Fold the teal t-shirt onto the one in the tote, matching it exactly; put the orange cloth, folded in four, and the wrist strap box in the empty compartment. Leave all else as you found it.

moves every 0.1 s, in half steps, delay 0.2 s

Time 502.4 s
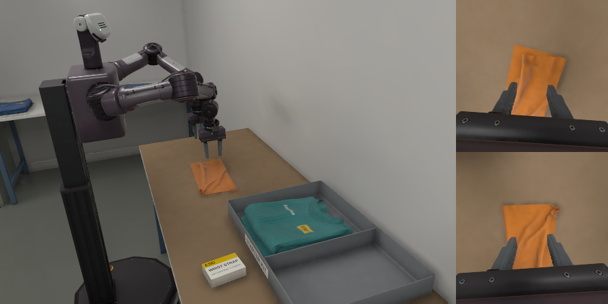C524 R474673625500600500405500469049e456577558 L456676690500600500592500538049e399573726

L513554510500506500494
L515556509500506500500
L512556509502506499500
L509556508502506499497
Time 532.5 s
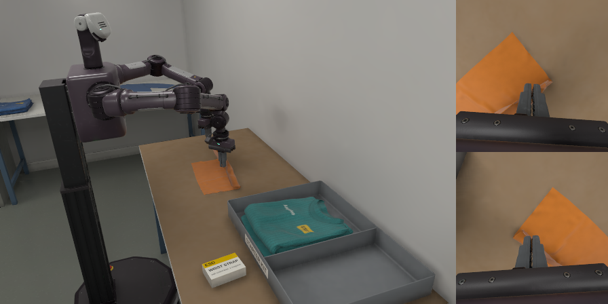C524 R483685623500600500414500551002e457588559 L463685700500600500551500586003e401588727

R461536489 L463534491
R464538490 L465538491
R471534492e501514504 L471536492
R477530493 L475530494
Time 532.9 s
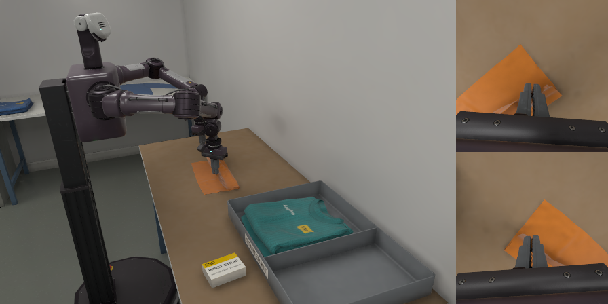C524 R474693621500600500414500551002e457592556 L455693698500600500551500586003e397592731

R484524495 L482522496
R488518494 L488516497
R493508498 L493508498
hold
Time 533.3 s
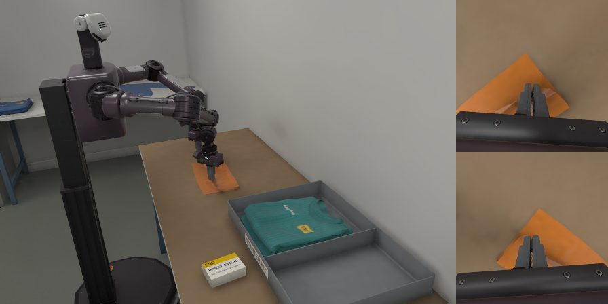C524 R470700619500600500414500551002e456595556 L451700697500600500551500586003e396595732

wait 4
L498498501
R499496498
hold
R499498498
hold
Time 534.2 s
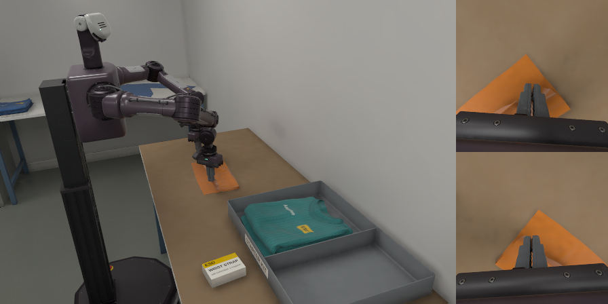C524 R470700619500600500414500551002e456596555 L451700697500600500551500586003e396596732

hold
R496504498 L497504500
R493508498 L493508501
R492514496 L489514499
R489518496 L486518498
R488522494 L483522501e503506498
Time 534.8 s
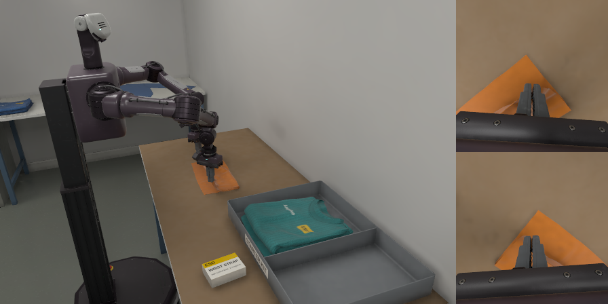C524 R469701619500600500414500551002e456596556 L450701697500600500551500586003e396597732

R485524494 L480524500
R484526492 L480524498
R484526492 L482526499
R484524492e499508506 L484524499502500499500
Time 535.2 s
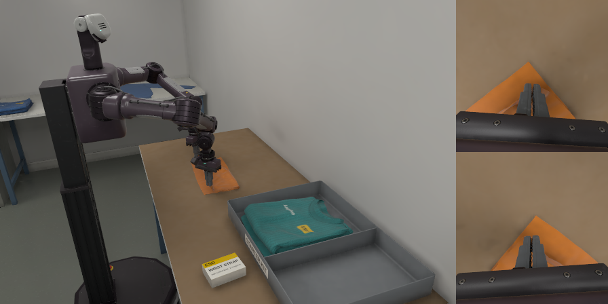C524 R467706619500600500414500551002e456599555 L447706696500600500551500586003e395598733

R487520493 L484520499
R489514493 L487514500
R492510493 L490510500
L493504501
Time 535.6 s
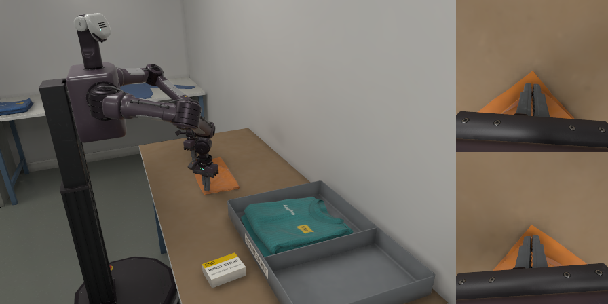C524 R464712618500600500414500551002e456602556 L444712696500600500551500586003e394601733

hold
hold
hold
hold
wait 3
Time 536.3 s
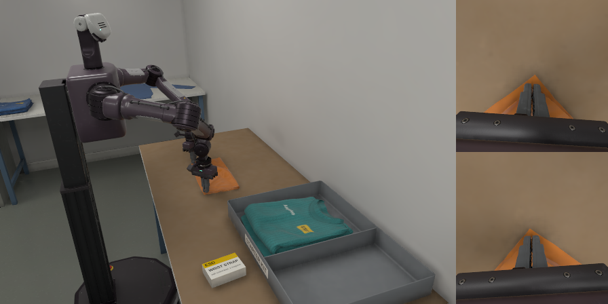C524 R463713618500600500414500551002e456602556 L443713695500600500551500586003e394601733

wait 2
R494500495 L490500500
R488502491497500500500 L486502498501500502500
L489502499
R496500495
hold
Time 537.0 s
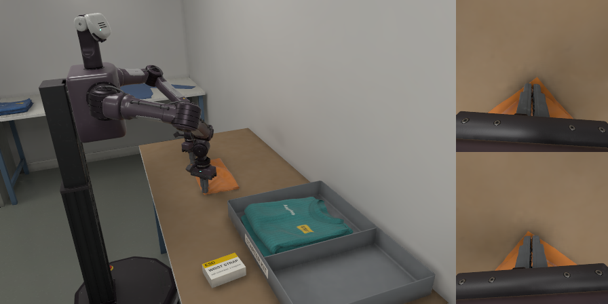C524 R462714617500600500414500551002e456603556 L441714695500600500551500586003e393602733

R500498497500500500500 L497498502
R500498497500500500518 L497498502500500500517
R499498496
hold
L497498502503500500500
